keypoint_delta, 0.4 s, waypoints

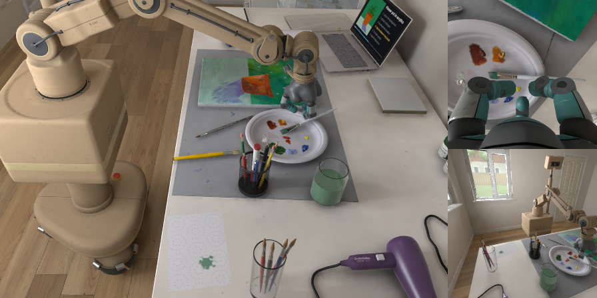R 252 714 925, 12 99 5, 98 -11 -14, 24, tips 0 -22 110, 19 11 109, -19 11 109. Camera 788, 1 69 72, 100 -1 0

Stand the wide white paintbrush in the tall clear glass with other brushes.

R501545498495500501504499500t500501500i500500500m500500500
